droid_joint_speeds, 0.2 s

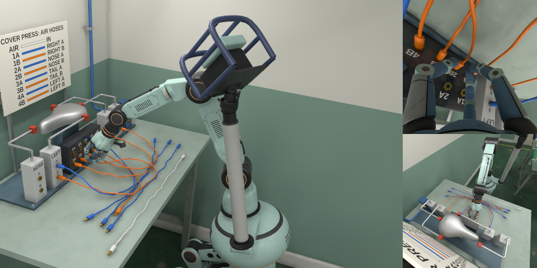R joints -9 10 101 -2 26 -92, 579 94 75, 49 10 -87, -20 98 0, 18, tips 0 -33 147, 8 4 147, -7 4 147. Torso joints 84. Base. Camera -206 1296 919, 23 -87 -44, -95 -30 10

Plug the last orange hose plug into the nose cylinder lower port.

[-0.06, -0.27, 0.25, 0.40, 0.09, -0.79, 0.88, 0.000, 0.000, 0.000, 0.000, 0.000, 0.000, 0.000, 0.000, 0.000, 0.000, 0.000, 0.000, 0.00]
